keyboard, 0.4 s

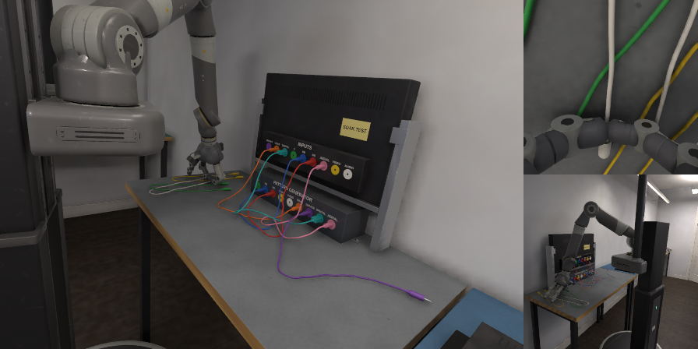R -166 379 1115, 6 96 28, -75 -14 65, 0, tips 0 -13 157, 30 111 167, 0 5 160, -30 111 167. Base. Camera 391, 3 28 96, 99 -11 0

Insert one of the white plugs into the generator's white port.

> d1 r41 thumb 0 -2 3 index 0 -10 6 middle 0 6 8 ring 0 -10 6
